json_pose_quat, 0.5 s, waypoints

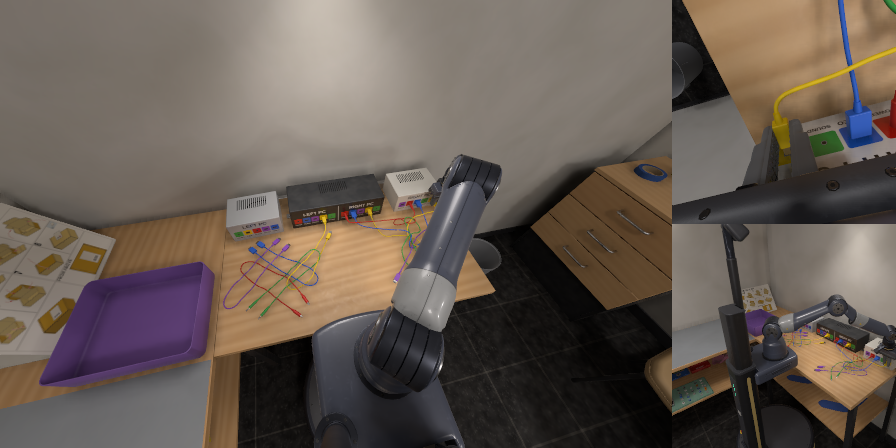R 579 -418 52, 17 0 -99, -2 100 0, 14. Base. Head -12 53. Camera 14 137 770, 59 -12 -80, -20 -98 0
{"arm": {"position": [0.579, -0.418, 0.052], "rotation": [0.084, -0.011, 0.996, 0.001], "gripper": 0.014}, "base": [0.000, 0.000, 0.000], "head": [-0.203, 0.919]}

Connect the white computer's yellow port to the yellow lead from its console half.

{"arm": {"position": [0.589, -0.418, 0.052], "rotation": [0.080, -0.009, 0.997, -0.004], "gripper": 0.000}, "head": [-0.206, 0.919]}
